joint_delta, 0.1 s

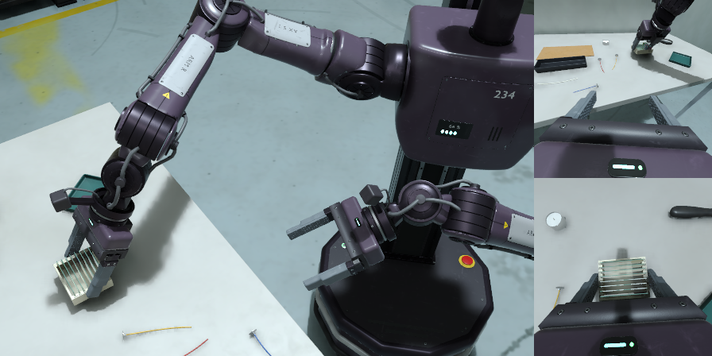R joints -19 115 7 79 -57 2 -41, 523 -662 37, 38 -39 -84, -71 -70 0, 85. L joints 51 -5 -53 94 -47 -40 -117, 462 -295 78, 35 -84 -41, -92 -39 0, 95. Torso joints 515. Camera 1018 -276 826, -69 -10 -71, -16 99 1

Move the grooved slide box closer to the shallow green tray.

R566484475546492501451495
